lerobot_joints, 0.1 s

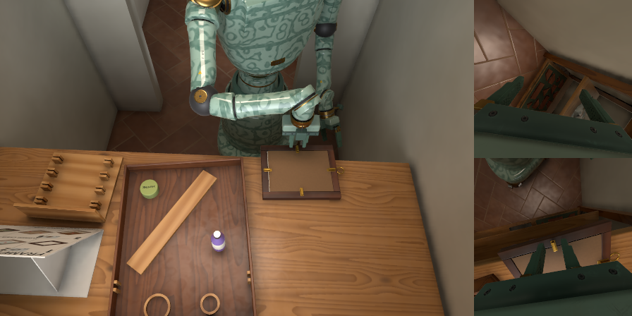R joints 70 25 -68 98 103 -121 -49, 499 -96 845, 5 3 -100, 43 90 5, 32. L joints -5 10 -22 73 -31 -26 -27, 372 202 501, 65 1 -76, 76 2 65, 110. Torso joints 273. Base. Camera 995 -515 1800, -47 19 -86, 39 92 -1
{"right_j1.pos": 70.0, "right_j2.pos": 25.2, "right_j3.pos": -68.2, "right_j4.pos": 97.8, "right_j5.pos": 103.1, "right_j6.pos": -120.7, "right_j7.pos": -48.6, "right_grip.pos": 29, "left_j1.pos": -4.6, "left_j2.pos": 9.5, "left_j3.pos": -22.5, "left_j4.pos": 73.0, "left_j5.pos": -30.5, "left_j6.pos": -26.4, "left_j7.pos": -26.6, "left_grip.pos": 100, "t1.pos": 273.4, "forward.pos": 0.0, "left.pos": 0.0, "turn_left.pos": 0.0}

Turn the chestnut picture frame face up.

{"right_j1.pos": 66.0, "right_j2.pos": 29.2, "right_j3.pos": -67.3, "right_j4.pos": 108.6, "right_j5.pos": 91.3, "right_j6.pos": -115.5, "right_j7.pos": -40.4, "right_grip.pos": 32, "left_j1.pos": -4.6, "left_j2.pos": 9.5, "left_j3.pos": -22.5, "left_j4.pos": 73.1, "left_j5.pos": -30.5, "left_j6.pos": -26.4, "left_j7.pos": -26.7, "left_grip.pos": 100, "t1.pos": 273.4, "forward.pos": -0.1, "left.pos": 0.0, "turn_left.pos": 0.0}
